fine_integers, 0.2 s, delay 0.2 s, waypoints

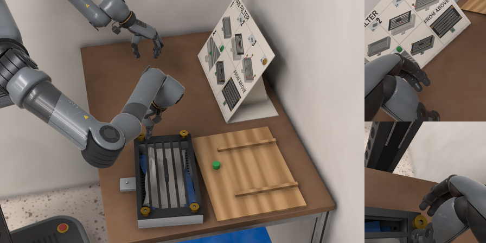R 421 -166 74, 0 1 -100, -66 75 0, 34, tips 17 21 124, 26 72 125, 6 71 124, -13 40 66. L 572 130 155, -1 2 -100, -95 32 2, 46, tips 17 -16 124, 26 -78 125, 6 -78 125, -15 -78 121. Base. Camera -22 -1448 1307, 32 68 -66, 90 -43 -1
42105,-16565,7405,-11077,29327,92,3378,1733,2131,12359,2578,7177,12489,560,7141,12444,-1310,4011,6629,57241,13034,15506,-18234,25543,338,4561,1699,-1588,12360,2636,-7787,12481,560,-7810,12484,-1540,-7836,12072,0,0,0

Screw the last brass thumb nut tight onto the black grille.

42289,-16555,7024,-22963,21453,0,3420,1741,2041,12359,2628,7154,12487,560,7212,12503,-1333,4011,6591,57231,13048,15545,-18266,25557,361,4505,1689,-1503,12380,2647,-7805,12483,560,-7860,12412,-1524,-7856,12074,-2,-1,-9
